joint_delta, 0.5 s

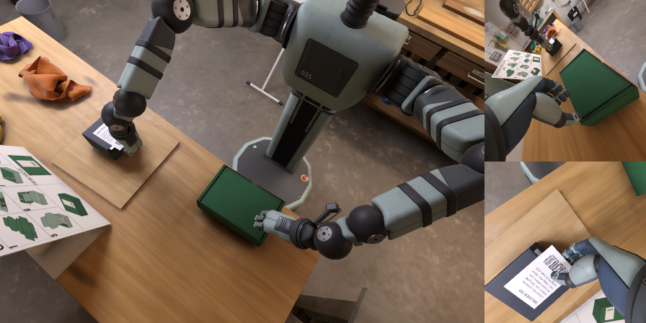R joints 113 26 22 68 50 -30 -140, 541 -418 95, 3 -75 -66, -2 66 -75, 23, tips 13 21 104, 18 56 105, 4 56 105, -11 57 102. L joints 118 31 41 90 15 -37 -93, 516 110 156, -7 -2 -100, -14 99 -1, 36, tips 13 -15 105, 17 -64 105, 3 -63 105, -11 -64 102. Torso joints 764. Base. Camera 718 62 805, -42 -17 -89, -55 83 11

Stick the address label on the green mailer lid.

R500500500500500500500485t500506500i500489500m500491500r500491500 L500500500500500500500499t500500500m500500501r500500500 B500500500
